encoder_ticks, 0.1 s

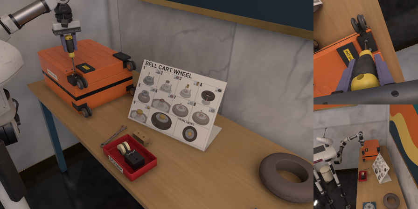R joints -55 111 71 82 70 111 95, 748 94 341, 0 0 -100, -77 63 0, 33. Torso joints 563. Base. Camera -142 -635 745, 79 28 -55, 33 -94 0
1418,3313,2852,2983,2843,3310,3131,33,563,0,0,2048

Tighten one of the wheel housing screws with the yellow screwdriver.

1420,3305,2849,2990,2851,3311,3497,1,562,0,0,2048
